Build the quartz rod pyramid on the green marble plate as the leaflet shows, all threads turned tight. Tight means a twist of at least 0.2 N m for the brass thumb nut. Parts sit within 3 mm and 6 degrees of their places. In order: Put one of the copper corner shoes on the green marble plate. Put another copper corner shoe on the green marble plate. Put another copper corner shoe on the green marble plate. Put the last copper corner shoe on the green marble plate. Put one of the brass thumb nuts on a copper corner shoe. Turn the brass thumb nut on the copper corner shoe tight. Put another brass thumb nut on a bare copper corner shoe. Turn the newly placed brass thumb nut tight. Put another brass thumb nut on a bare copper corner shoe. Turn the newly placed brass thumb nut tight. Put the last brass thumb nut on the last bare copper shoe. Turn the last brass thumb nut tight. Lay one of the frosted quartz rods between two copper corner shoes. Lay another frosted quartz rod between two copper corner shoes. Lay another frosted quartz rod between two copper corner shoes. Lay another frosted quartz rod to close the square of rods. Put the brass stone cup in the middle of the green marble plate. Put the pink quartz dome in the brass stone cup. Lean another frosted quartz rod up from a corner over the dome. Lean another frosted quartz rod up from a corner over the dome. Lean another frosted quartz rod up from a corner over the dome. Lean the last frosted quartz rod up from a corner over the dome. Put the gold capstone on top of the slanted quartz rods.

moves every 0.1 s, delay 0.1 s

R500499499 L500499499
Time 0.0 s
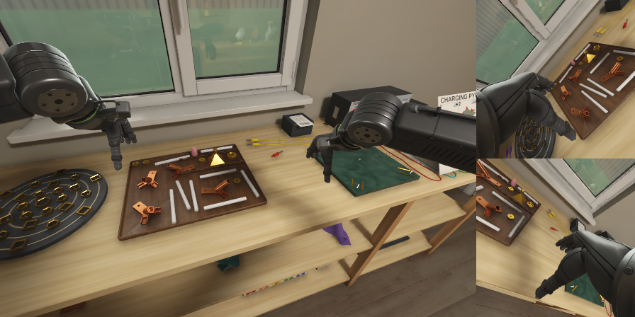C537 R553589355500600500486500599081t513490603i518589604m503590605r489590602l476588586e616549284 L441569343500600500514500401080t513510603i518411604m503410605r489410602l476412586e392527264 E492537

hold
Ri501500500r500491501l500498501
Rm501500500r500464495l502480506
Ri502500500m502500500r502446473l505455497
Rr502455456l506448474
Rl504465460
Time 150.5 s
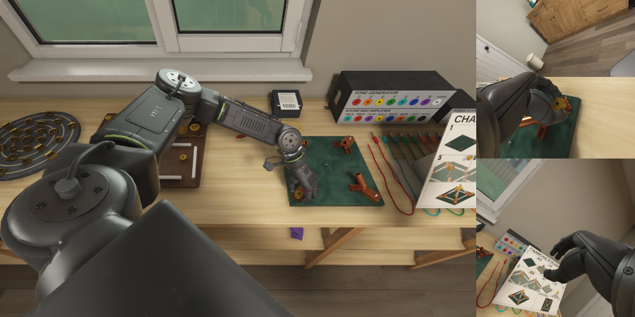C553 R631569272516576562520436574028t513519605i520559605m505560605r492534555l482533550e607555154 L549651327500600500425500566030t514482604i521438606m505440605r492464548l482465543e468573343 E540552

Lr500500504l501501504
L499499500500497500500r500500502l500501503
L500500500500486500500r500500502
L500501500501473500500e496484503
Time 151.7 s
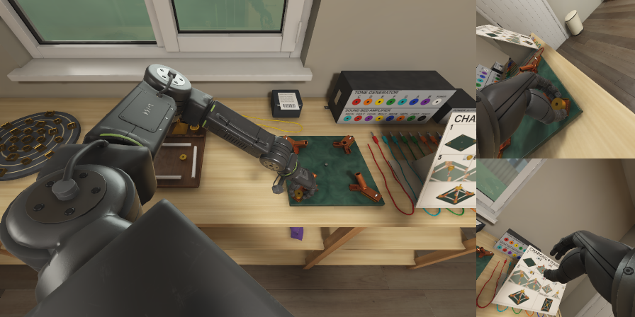C553 R631568272516576562520436574028t513519605i520559605m505560605r492534555l482533550e607555154 L549651327499600499400500504021t513477604i520444605m505442604r492466555l482467549e462572343 E540552

Lt503469485i498515495m499515495r500500498l500500498
L501498501501501500500r500500498
L501499500500513500500r500500498l500500498
L500499500500525500500r500500498l500500498
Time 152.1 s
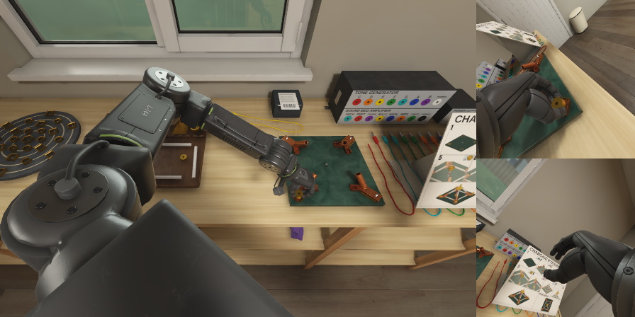C553 R631568272516576562520436574028t513519605i520559605m505560605r492534555l482533550e607555154 L549651327500600500400500502016t514475604i519446604m504446604r492466552l482467547e462573343 E540552

L500499502500534500500t502470486i499513496r500500498e520476504
L501499502501536500500t501472487i499512496m501512495r500500498l500499498
L501498501501528499500t498473488r500500498
L500498500500518499500t495474488m501510496r500499498
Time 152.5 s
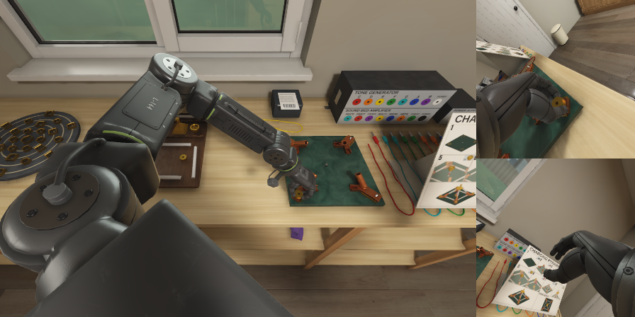C553 R631569272516577562520436574028t513519605i520559605m505560605r492534555l482533550e607555154 L549651327499600500405499530015t519474604i519445605m504447604r492466549l482467545e466566344 E540552

Lt492475489m500508497l500499499
hold
Lt490476490i500513496r499499499
L500499499t489477490m501507497
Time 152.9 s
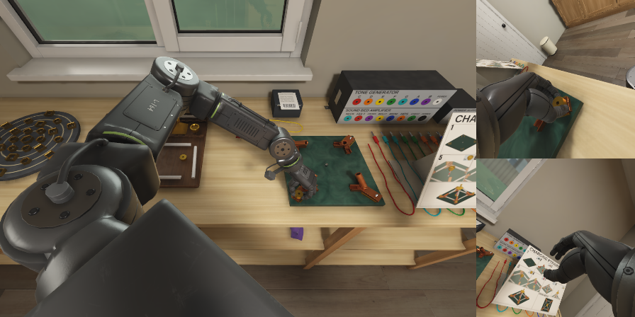C553 R631568272516577562520436574028t513519605i520559605m505560605r492534555l482533550e607555154 L549651327500600500410500544015t521474604i518445605m504448604r492465548l482465543e467568343 E540552

Lt488477490i500512496
hold
L500499499500502500500t487478490i499511496r500499500
L499499499500508500500t486478490m500506497
L499498499500515500500
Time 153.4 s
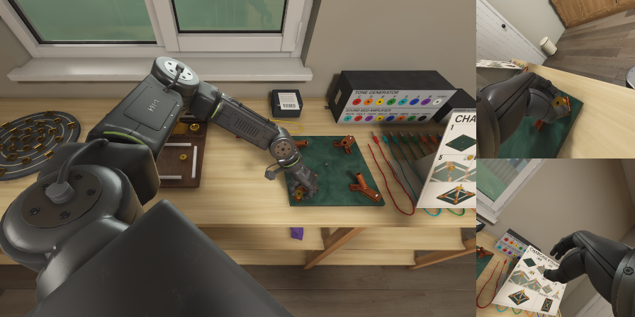C553 R631568272516577562520436574028t513519605i520559605m505560605r492534555l482533550e607555154 L550651327500600500411500546016t520475604i519445605m505448604r491464547l482465543e467568344 E540552

L499498499500520500500
L499498499500523499500t486475489i499512496m501508497
L499498497499518499500t495476490i499514496
L499498497499512499500t497480492i499512496m500507497
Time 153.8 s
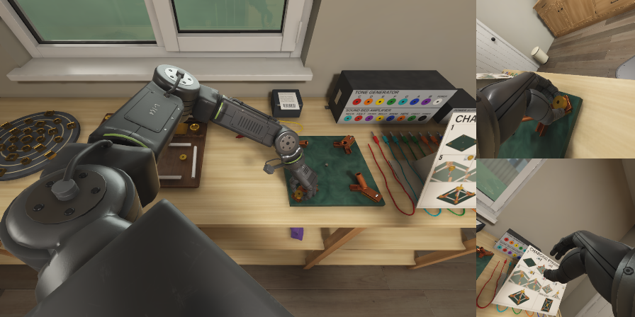C553 R631568272516577562520436574028t513519605i520559605m505560605r492534555l482533550e607555153 L550651328500600500420500561015t508473603i519443605m505448604r491464547l482465543e467571343 E540552

Lt506497500i500504499m500502499
L496497497500503500500t509512504i500498500m499497500
Lt509513504i500496500m500495501
Lt507511503i500496500m499495501
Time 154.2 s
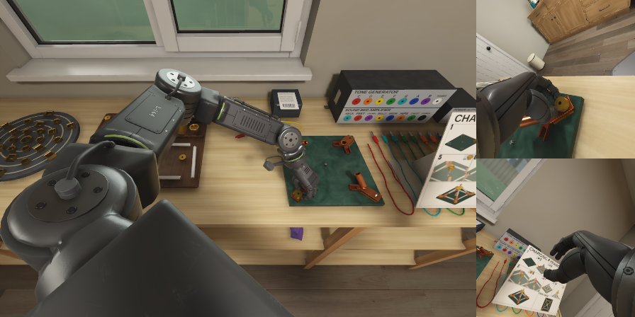C553 R630568272516577562520436574028t513519605i520559605m505560605r492534555l482533550e606555153 L550650327501600500425501566008t502468600i520444605m504449603r491464547l482465543e467573342 E540552

Lt508508502i500496500m500496500
Lt506507501i500495500m500494500r500500501l500500501
Lt506508502i500496501m501492501r500502503
Lt505507502i500499501m501492502r500501502l500502504
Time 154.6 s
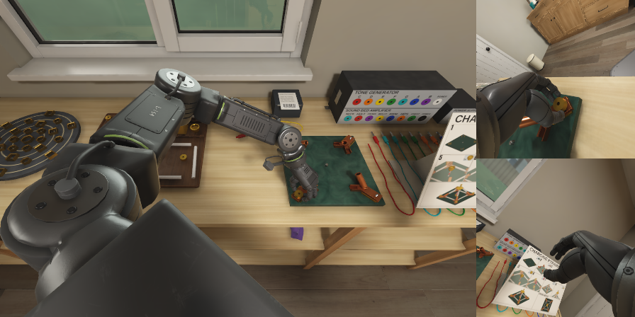C553 R631568272516577562520436574028t513519605i520559605m505560605r492534555l482533550e607555154 L550650327501600500425501567026t510480603i520439604m504443603r491464548l482465543e468573343 E540552

Lt502503501m501496502r500502505l500501503
Li500501500r500500503l501502503
Lt499499500m500501500r500500503l501501503
L499493500r500500503
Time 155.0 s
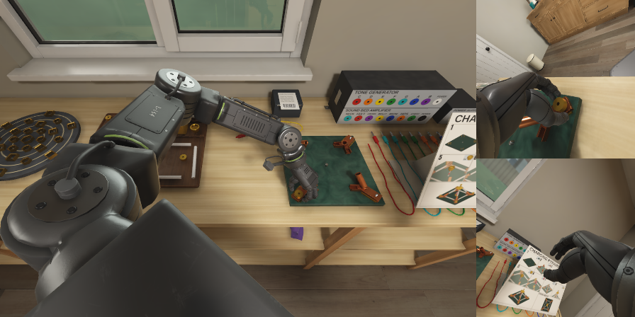C553 R631568272516577562520436574028t513519605i520559605m505560605r492534555l482533550e607555154 L549650327500600500425500567034t513484605i520438605m505437606r492466552l482467547e468573343 E540552

L498486501500499500500r500500502
L491481509500494500500l500500501e488484503
L482479520500487500500t500499500r500500501l500500501
L470481534500477500500i500501500m500501500
